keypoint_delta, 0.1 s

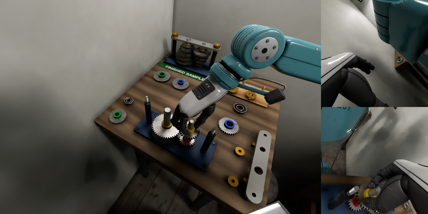R 78 331 213, 0 100 -1, -95 0 -31, 17, tips 15 30 124, 24 61 125, 7 62 125. L -360 227 -130, 10 88 47, -20 48 -85, 96, tips 15 12 123, 21 -106 124, 4 -106 125. Base. Head -16 50. Camera 433, 0 76 65, 100 0 0

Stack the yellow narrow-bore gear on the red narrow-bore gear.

R500527500486501495515501505t501516495i499493498m500491496 B500500500
